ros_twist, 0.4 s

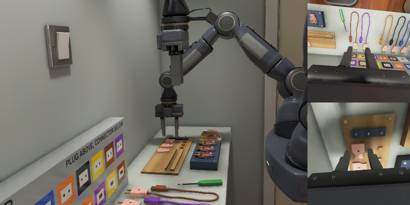R 542 -215 48, 0 0 -100, -100 -2 0, 43. L 413 269 326, -1 0 -100, 0 100 0, 30. Base. Camera 269 1054 417, 25 -95 -18, -97 -25 -5

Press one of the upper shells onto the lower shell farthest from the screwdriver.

right_twist: {linear: {x: 0.003, y: -0.002, z: -0.026}, angular: {x: 0.00, y: -0.01, z: -0.03}}
right_gripper: {position: 0.043}
left_twist: {linear: {x: 0.000, y: 0.000, z: 0.000}, angular: {x: 0.00, y: 0.00, z: 0.00}}
left_gripper: {position: 0.030}
cmd_vel: {linear: {x: 0.000, y: 0.000}, angular: {z: 0.000}}
